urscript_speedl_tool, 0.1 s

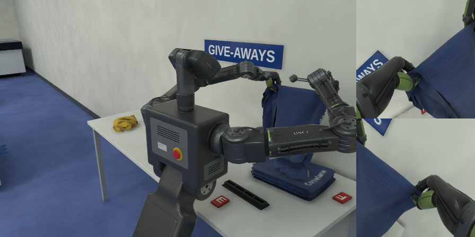R 620 366 1229, 30 88 38, 55 -48 68, 0, tips 20 48 120, 23 63 126, 5 61 125, -12 55 122, -28 56 110. L 468 370 1401, 42 88 23, -76 47 -45, 1, tips 19 -46 121, 20 -64 127, 5 -60 126, -13 -53 122, -28 -55 109. Base. Camera 828, -1 34 94, 100 3 0

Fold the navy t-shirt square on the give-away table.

speedl(in_tool([-0.014, 0.044, 0.110, -0.06, 0.02, 0.01]), a=5) # right
rq_move(255) # right
set_thumb([0.000, 0.000, 0.000]) # right
set_index([0.000, 0.000, 0.000]) # right
set_middle([0.000, 0.000, 0.000]) # right
set_ring([0.000, 0.000, 0.000]) # right
set_little([0.000, 0.000, 0.000]) # right
speedl(in_tool([-0.019, -0.040, 0.105, 0.06, -0.01, 0.03]), a=5) # left
rq_move(255) # left
set_thumb([0.000, 0.000, 0.000]) # left
set_index([0.000, 0.000, 0.000]) # left
set_middle([0.000, 0.000, 0.000]) # left
set_ring([0.000, 0.000, 0.000]) # left
set_little([0.000, 0.000, 0.000]) # left
set_base([0.000, 0.000, 0.00])
